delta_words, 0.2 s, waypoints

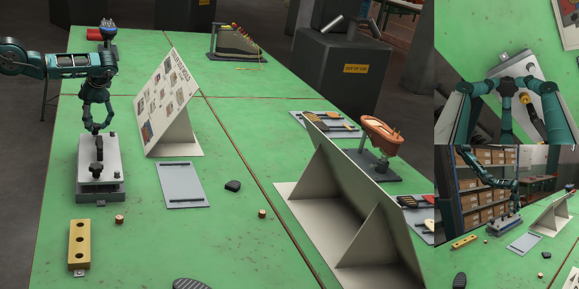R -342 636 1347, 0 100 0, 70 0 -72, 31, tips 0 -23 152, 22 12 151, -20 12 152. Base. Camera 746, 5 44 90, 99 -11 0

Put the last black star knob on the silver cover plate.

R down 4 close 15t500520490i475486486m525486486 B500500500
